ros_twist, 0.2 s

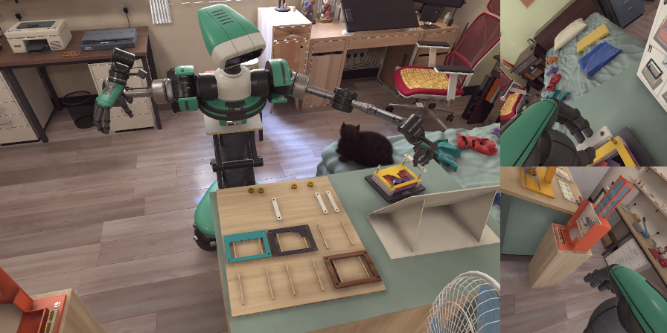R 327 -449 309, 0 0 -100, 76 -65 0, 96, tips 15 -12 123, 21 106 124, 4 106 125, -13 107 122, -28 104 102. L 530 678 114, 0 1 -100, 17 -99 -1, 12, tips 15 -34 124, 24 -60 125, 6 -60 125, -10 -43 56, -22 -41 51. Base. Camera 1336 -154 925, -74 13 -66, 18 98 0

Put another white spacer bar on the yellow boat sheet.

right_twist: {linear: {x: 0.000, y: 0.000, z: 0.000}, angular: {x: 0.00, y: 0.00, z: 0.00}}
right_gripper: {position: 0.096}
right_thumb: {thumb_x: 0.000, thumb_y: 0.000, thumb_z: 0.000}
right_index: {index_x: 0.000, index_y: 0.000, index_z: 0.000}
right_middle: {middle_x: 0.000, middle_y: 0.000, middle_z: 0.000}
right_ring: {ring_x: 0.000, ring_y: 0.000, ring_z: 0.000}
right_little: {little_x: 0.000, little_y: 0.000, little_z: 0.000}
left_twist: {linear: {x: 0.002, y: 0.000, z: -0.004}, angular: {x: 0.00, y: 0.00, z: 0.00}}
left_gripper: {position: 0.000}
left_thumb: {thumb_x: 0.000, thumb_y: 0.000, thumb_z: 0.000}
left_index: {index_x: 0.000, index_y: 0.000, index_z: 0.000}
left_middle: {middle_x: 0.000, middle_y: 0.000, middle_z: 0.000}
left_ring: {ring_x: 0.000, ring_y: 0.000, ring_z: 0.000}
left_little: {little_x: 0.000, little_y: 0.000, little_z: 0.000}
cmd_vel: {linear: {x: 0.000, y: 0.000}, angular: {z: 0.00}}
